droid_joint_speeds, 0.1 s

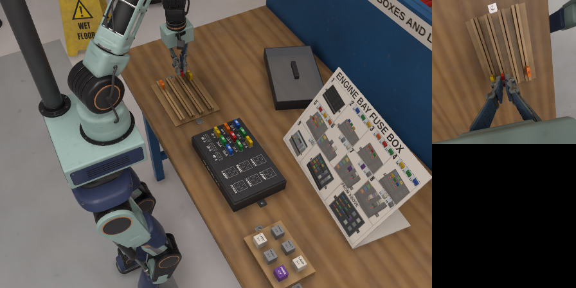R joints -13 34 30 120 -32 33 -25, 354 257 87, 0 0 -100, -100 -1 0, 8. Torso joints 430. Base. Camera -72 -873 1156, 28 56 -78, 89 -45 -1

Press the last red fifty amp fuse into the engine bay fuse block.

[0.59, -0.47, 0.26, 0.37, 0.28, 0.06, -0.49, 1.00, -0.001, 0.000, 0.000, 0.00]
